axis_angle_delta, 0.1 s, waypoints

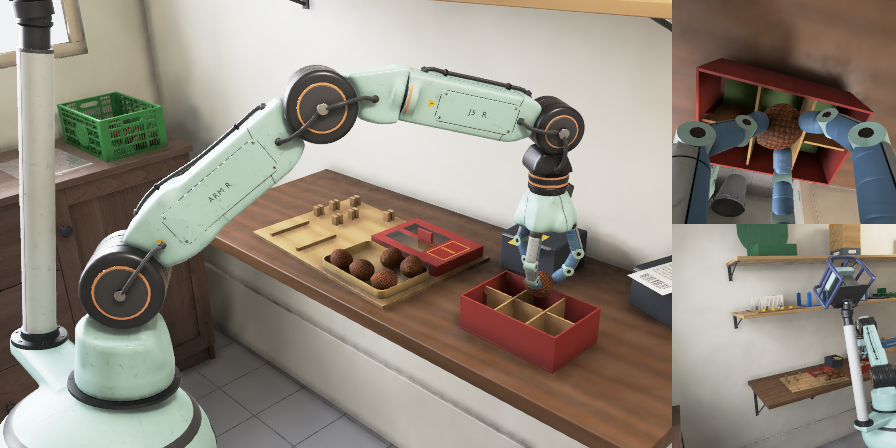R 506 -343 100, 0 0 -100, -28 -96 0, 31, tips 0 -24 146, 21 11 146, -20 10 146. Base. Camera -412 -925 675, 59 70 -41, 75 -66 -5

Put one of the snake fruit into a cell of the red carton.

position: -0.2 -0.1 -2.6; rotation: -0.69 -0.72 0.02 0.3; gripper: 1.8; thumb: 0.0 0.6 -0.2; index: -0.6 -0.3 -0.2; middle: 0.7 -0.3 -0.2
base: 0.0 0.0 0.0
